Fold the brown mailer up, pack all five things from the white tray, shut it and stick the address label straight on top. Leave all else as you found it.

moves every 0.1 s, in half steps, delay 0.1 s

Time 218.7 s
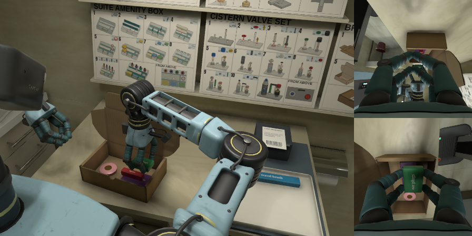C533 R480647413500600499463499407034t518475631i519526631m481526631r481475631e537601363 L421640428565571473537501593000t518506630i519493630m481494630r481507630e343592379

R396502555
R396502555
R401500552
R431500534
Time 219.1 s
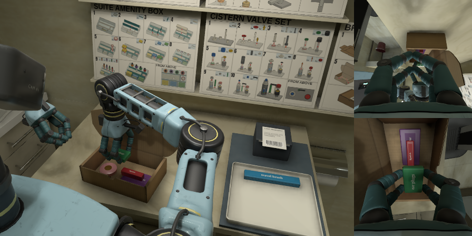C533 R461648423500600498463499407034t518475631i519526631m481526631r481475631e516600371 L421640428565571473537501593000t518506630i519493630m481494630r481507630e343592379

hold
hold
hold
hold
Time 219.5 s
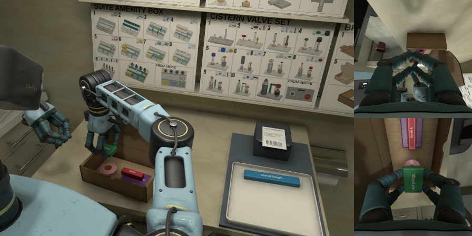C533 R452648427500600499463499407034t518475631i519526631m481526631r481475631e505599371 L421640428565571473537501593000t518506630i519493630m481494630r481507630e343592379

R501498498
hold
R501514498
R502542497
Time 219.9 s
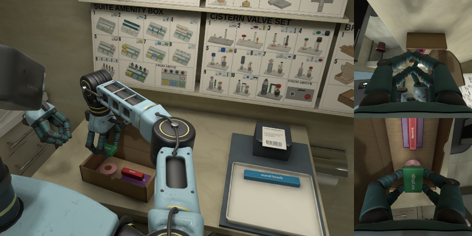C533 R452648428500600500463500407034t518475631i519526631m481526631r481475631e505599371 L421640428565571473537501593000t518506630i519493630m481494630r481507630e343592379

R504566498
R502578497
R502572497
R501556496
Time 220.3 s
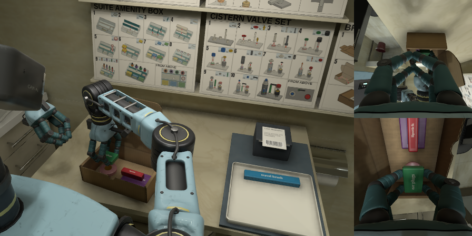C533 R453657428500600500463500407034t518475631i519526631m481526631r481475631e505603371 L421640428565571473537501593000t518506630i519493630m481494630r481507630e343592379

R502536497
hold
R502506497t500506499i500489498m500490498r500510498
Rt500499500i500500501m500500501r500499500 Lr500496498
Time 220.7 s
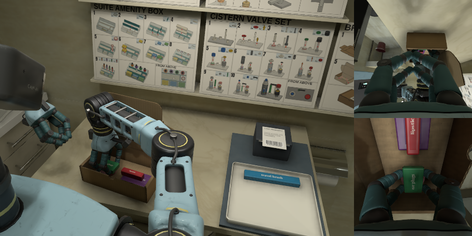C533 R453665428500600500463500407034t518475631i519526631m481526631r481475631e505607371 L421640428565571473537501593000t518506630i519493630m481494630r481507630e343592379

Rt500498500i500502500m500502500r500498500
Rt500496500i500504500m500504500r500496500
Rt500495500i500505499m500505499r500495500 Lr500496499
Rt500495500m500504500
Ri500502500
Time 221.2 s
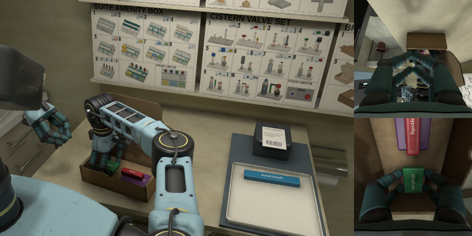C533 R453665428500600500463500407043t518471631i519530631m481530631r481471631e505607371 L421640428565571473537501593000t518506630i519493630m481494630r481506630e343592379

hold
Li500504499
hold
R502492497
R502478497
R502452497
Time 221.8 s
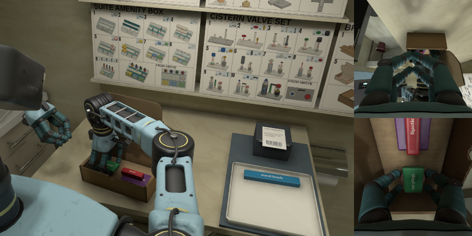C533 R453665428500600500463500407048t518468631i519532631m481532631r481468631e505607371 L421640428565571473537501593000t518506630i519493630m481493631r481506631e343592379

R501424498 Lr500497498
R510410493t500502500i500496500m500496500r500503500
R525416483t500507499i500489498m500489498r500510498
R551440470t500503500i500495499m500495499r500504500
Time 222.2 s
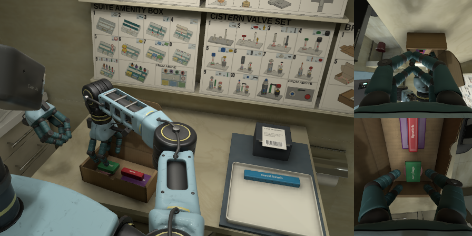C533 R453652427500600500463500407045t518469631i519530631m481530631r481470631e506602372 L421640428565571473537501593000t518506630i519493630m481493630r481507630e343592379

R579466456t500500501i500502500m500502500r500499500
R599486446t500498501r500496501
R608496440
R611500439
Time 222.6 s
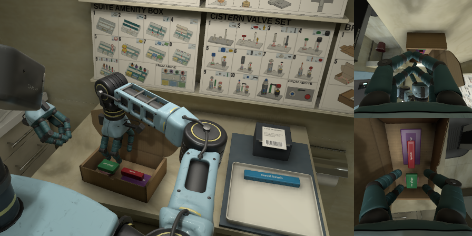C533 R466646420500600501463501407042t518470631i519529631m481529631r481471631e521599370 L421640428565571473537501593000t518506630i519493630m481493630r481507630e343592379

R611500439
R609500438
R609500438
R611502442
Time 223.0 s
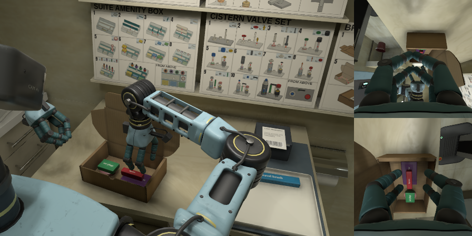C533 R485646410500600501463501407043t518470631i519530631m481530631r481470631e541600361 L421640428565571473537501593000t518506630i519493630m481493630r481507630e343592379

R612502448
R614504459498498499500
R615504475498496499500 Li500503499
R617506491498494499500
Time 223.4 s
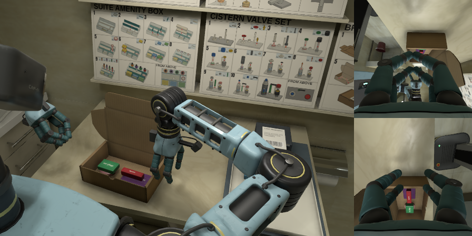C533 R504647402499600501463501407043t518470631i519530631m481530631r481470631e556602349 L421640428565571473537501593000t518506630i519493630m481493630r481507630e343592379

R619508507498494499500
R619510517498492499500
R620510523498492499500
R618510524498492499500
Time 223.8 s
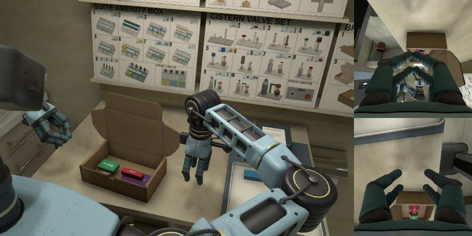C533 R525648404499600500467500405043t518470631i519530631m481530631r481470631e563602339 L421640428565571473537501593000t518506630i519493631m481493630r481507630e343592379

R620508525501492498500
R618508524501492498500
R620508525501492498500
R618510524501492498500
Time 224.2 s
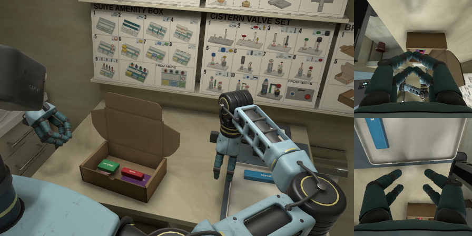C533 R545650409499600499472499404043t518470631i519530631m481530631r481470631e566603335 L421640428565571473537501593000t518506630i519493631m481493630r481507630e343592379

R618510524502492497500
R618510524502494497500
R620508525502492497500
R611508524
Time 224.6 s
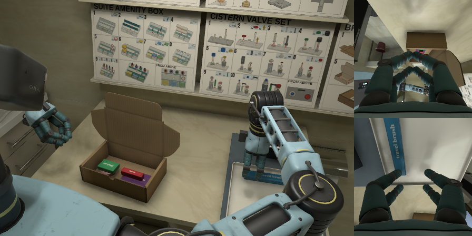C533 R566652413499600499477499403043t518470631i519530631m481530631r481470631e565603336 L421640428565571473537501593000t518506630i519493631m481493630r481507630e343592379

R601508521501494498500
R575508515502496497500
R543506509
R515502503501498496500
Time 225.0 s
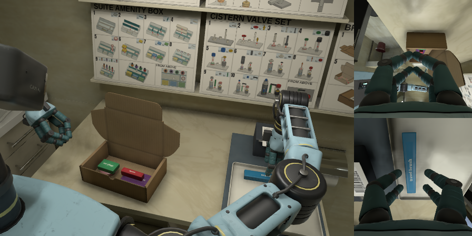C533 R583653417498600500480499402043t518470631i519530631m481530631r481470631e561603343 L421640428565571473537501593000t518506630i519493631m481493630r481507630e343592379

hold
hold
hold
R498528499
